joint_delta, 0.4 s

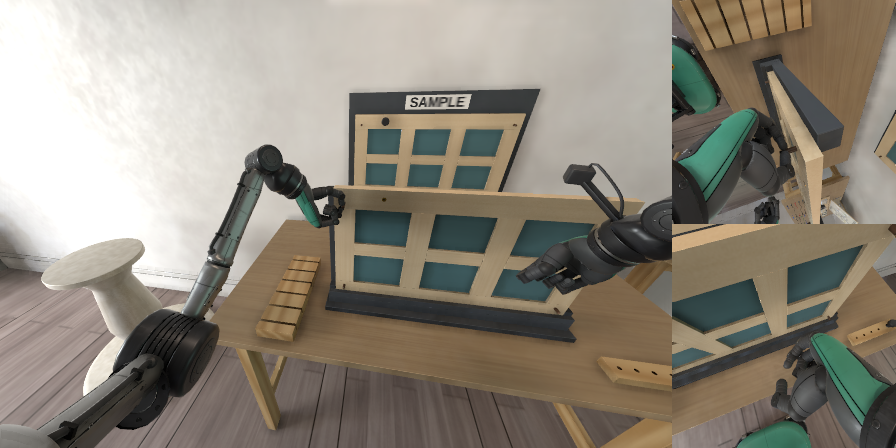R joints 45 60 -22 111 67 -90 85, 510 -266 1031, 2 60 -80, 71 -57 -41, 8, tips 18 30 106, 18 63 108, 7 43 74, -10 40 66, -21 39 60. L joints 58 14 -13 86 54 -98 145, 634 82 1102, 47 -87 -17, 3 -18 98, 0, tips 18 -36 107, 19 -53 108, 7 -44 68, -10 -41 60, -22 -40 55. Torso joints 264. Base. Head 10 24. Camera 138 16 1343, 85 16 -50, 17 -98 -2

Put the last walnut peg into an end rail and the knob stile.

R500500500500500500500501t500500500i500500500m500500500r500500500l500500500 L507498499485498505494500t500497499i500503498m500500500r500500500l500500500 E499500
